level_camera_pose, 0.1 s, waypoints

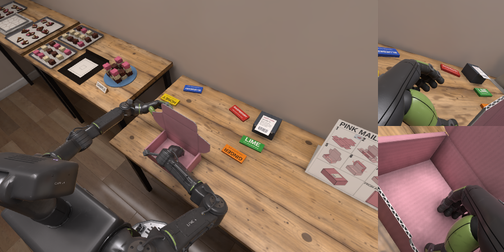R -160 1024 547, -4 100 -5, 24 6 97, 55, tips 15 10 125, 21 80 125, 4 81 124, -13 84 122, -28 86 109. L -192 910 769, 79 35 -50, -58 15 -80, 64, tips 15 -7 124, 21 -86 125, 4 -87 125, -13 -87 121, -28 -89 109. Base. Camera 1842, -6 80 60, 100 8 0
R460756387496600495524506597055t500500500i500500500m500500500r500500500l500500500 L452727442579535450442515420064t500500500i500500500m500500500r500500500l500500500 B500500500

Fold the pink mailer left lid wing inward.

R460758386496600491524509597061i501506501m501505502 L450728440579535449442515420063l500501500
